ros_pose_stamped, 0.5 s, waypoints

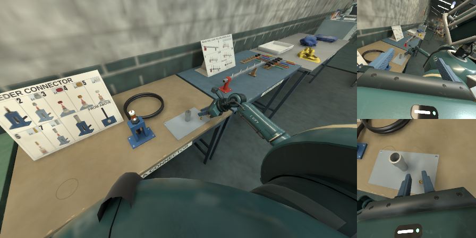R 526 -329 65, 56 43 -70, 61 -79 0, 28. L 168 252 498, 45 -89 -7, -89 -45 9, 110. Base. Head -21 47. Camera 104 -28 537, 64 -24 -73, -35 -94 0
right_pose: {position: {x: 0.5262, y: -0.3290, z: 0.0649}, orientation: {x: -0.874, y: -0.296, z: -0.364, w: 0.124}}
right_gripper: {position: 0.0275}
left_pose: {position: {x: 0.1677, y: 0.2521, z: 0.4976}, orientation: {x: 0.639, y: -0.356, z: 0.563, w: 0.384}}
left_gripper: {position: 0.1100}
base: {forward: 0.0000, left: 0.0000, turn_left: 0.000}
head: {pan: -0.359, tilt: 0.812}

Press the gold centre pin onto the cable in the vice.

right_pose: {position: {x: 0.5268, y: -0.3343, z: 0.0559}, orientation: {x: -0.877, y: -0.290, z: -0.364, w: 0.120}}
left_pose: {position: {x: 0.1677, y: 0.2522, z: 0.4975}, orientation: {x: 0.639, y: -0.356, z: 0.563, w: 0.384}}
head: {pan: -0.358, tilt: 0.812}
